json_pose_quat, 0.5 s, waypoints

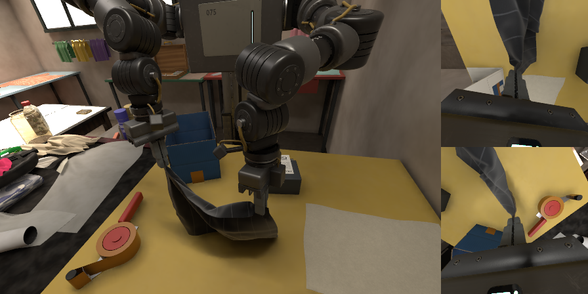R 584 -113 1062, 7 4 -100, 81 -59 3, 2. L 642 137 998, 11 3 -99, -93 35 -9, 3. Base. Camera 957 141 1366, -81 -22 -54, -20 98 -8
{"right": {"position": [0.584, -0.113, 1.062], "rotation": [0.004, -0.890, -0.455, -0.040], "gripper": 0.002}, "left": {"position": [0.642, 0.137, 0.998], "rotation": [0.054, -0.570, 0.820, -0.019], "gripper": 0.003}, "base": [0.000, 0.000, 0.000]}

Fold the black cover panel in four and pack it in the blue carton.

{"right": {"position": [0.621, -0.105, 1.079], "rotation": [-0.024, -0.801, -0.597, -0.035], "gripper": 0.000}, "left": {"position": [0.659, 0.171, 1.029], "rotation": [0.044, -0.638, 0.768, -0.033], "gripper": 0.002}}
